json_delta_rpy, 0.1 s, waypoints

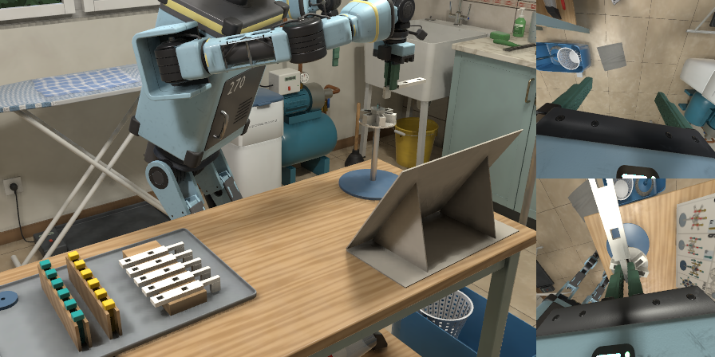R 515 94 302, 0 1 -100, 86 -50 0, 9. L 162 539 239, 0 0 -100, -77 64 0, 110. Base. Camera 911 -1512 770, -39 82 -42, 90 43 0

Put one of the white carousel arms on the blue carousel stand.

{"right": {"position": {"x": 1.0, "y": 0.9, "z": -3.0}, "rotation": {"roll": 0.2, "pitch": -0.1, "yaw": -0.2}, "grip": 0.00}, "base": {"forward": 0.0, "left": 0.4, "turn_left": 0.0}}
